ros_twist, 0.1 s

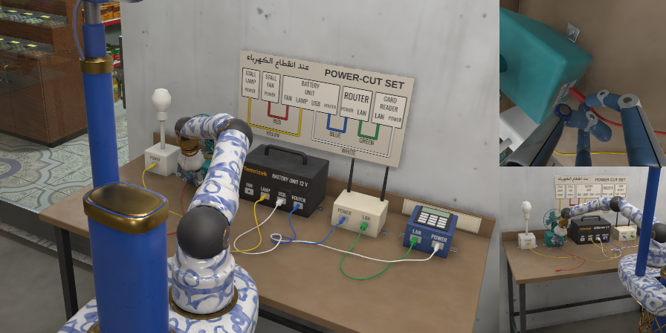R 605 434 43, 37 16 -91, -92 -4 -38, 18, tips 0 28 100, 9 8 136, -8 7 136. Base. Camera -720 -561 894, 78 45 -43, 52 -85 4

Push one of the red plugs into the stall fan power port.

twist: {linear: {x: 0.017, y: 0.003, z: 0.007}, angular: {x: 0.00, y: 0.00, z: 0.00}}
gripper: {position: 0.003}
thumb: {thumb_x: 0.000, thumb_y: 0.000, thumb_z: 0.000}
index: {index_x: 0.000, index_y: 0.000, index_z: 0.000}
middle: {middle_x: 0.000, middle_y: 0.000, middle_z: 0.000}
cmd_vel: {linear: {x: 0.000, y: 0.000}, angular: {z: 0.00}}
